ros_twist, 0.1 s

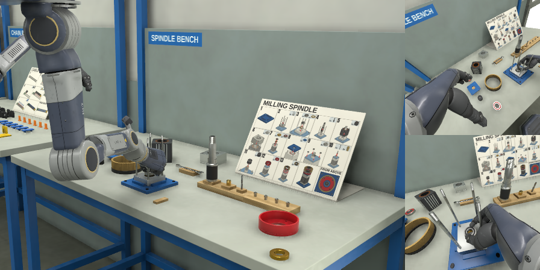R 522 -10 912, 31 64 -70, 90 -44 0, 8, tips 15 30 124, 15 62 125, 7 44 64, -10 43 57, -22 42 52. L 461 351 1154, -8 -33 -94, -97 25 0, 96, tips 15 12 123, 21 -106 124, 4 -106 125, -13 -107 122, -28 -104 102. Base. Camera -476 -1217 1382, 70 68 -22, 70 -72 1

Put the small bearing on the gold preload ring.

right_twist: {linear: {x: 0.000, y: 0.000, z: 0.000}, angular: {x: 0.00, y: 0.00, z: 0.00}}
right_gripper: {position: 0.000}
right_thumb: {thumb_x: 0.000, thumb_y: -0.010, thumb_z: 0.010}
right_index: {index_x: 0.000, index_y: 0.000, index_z: 0.000}
right_middle: {middle_x: 0.000, middle_y: 0.000, middle_z: 0.000}
right_ring: {ring_x: 0.000, ring_y: 0.000, ring_z: 0.000}
right_little: {little_x: 0.000, little_y: 0.000, little_z: 0.000}
left_twist: {linear: {x: 0.000, y: 0.000, z: 0.000}, angular: {x: 0.00, y: 0.00, z: 0.00}}
left_gripper: {position: 0.096}
left_thumb: {thumb_x: 0.000, thumb_y: 0.000, thumb_z: 0.000}
left_index: {index_x: 0.000, index_y: 0.000, index_z: 0.000}
left_middle: {middle_x: 0.000, middle_y: 0.000, middle_z: 0.000}
left_ring: {ring_x: 0.000, ring_y: 0.000, ring_z: 0.000}
left_little: {little_x: 0.000, little_y: 0.000, little_z: 0.000}
cmd_vel: {linear: {x: 0.000, y: 0.000}, angular: {z: 0.00}}
